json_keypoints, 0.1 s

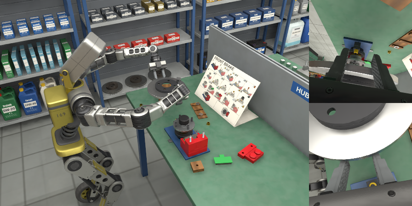R 549 -179 179, 8 69 -72, 99 -12 -1, 40. L 579 61 178, -9 -68 -73, 99 -11 -1, 41. Base. Camera -60 -1424 1149, 30 76 -58, 92 -40 -5
{"right": {"points": [540.3, -261.3, 265.3, 519.5, -175.3, 178.9, 579.3, -182.6, 178.2]}, "left": {"points": [589.6, 142.2, 264.8, 609.0, 57.0, 177.2, 548.9, 64.0, 178.0]}, "base": [0.0, 0.0, 0.000]}

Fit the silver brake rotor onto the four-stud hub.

{"right": {"points": [538.3, -258.0, 275.4, 518.6, -169.9, 190.8, 578.3, -177.1, 190.8]}, "left": {"points": [586.6, 138.9, 275.3, 606.3, 51.3, 190.2, 546.4, 58.6, 190.2]}, "base": [-4.8, 0.0, -0.018]}
